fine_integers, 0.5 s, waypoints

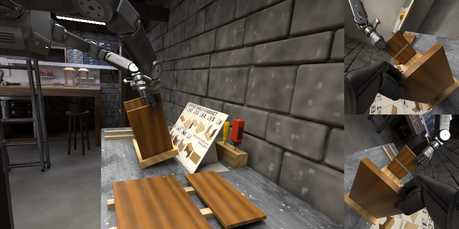R 557 -86 270, 32 -1 -95, 2 100 0, 10, tips 14 26 104, 19 49 106, 4 49 105, -11 49 103, -22 49 92. L 566 195 270, 32 -1 -95, 3 100 0, 10, tips 13 -27 104, 19 -49 106, 5 -50 106, -11 -50 103, -24 -48 92. Base. Camera 355 -885 406, 33 93 -19, 94 -33 5
55696,-8649,26993,317,28167,-96,1013,1378,2629,10425,1945,4865,10646,405,4940,10531,-1053,4927,10274,-2242,4871,9214,56602,19497,27002,475,28166,-123,1006,1327,-2676,10435,1886,-4911,10612,483,-4973,10557,-1104,-4991,10256,-2359,-4825,9239,0,0,0

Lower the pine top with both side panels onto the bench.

57051,-8655,27062,-38,26681,-24,0,1669,5831,8821,1645,2564,9546,412,4045,10107,-953,4227,9974,-2060,4535,9113,56894,19770,26972,-55,26760,-12,0,1668,-5817,8861,1628,-2851,9689,446,-3903,10057,-1036,-4422,10038,-1976,-4439,9046,-2,-27,-1
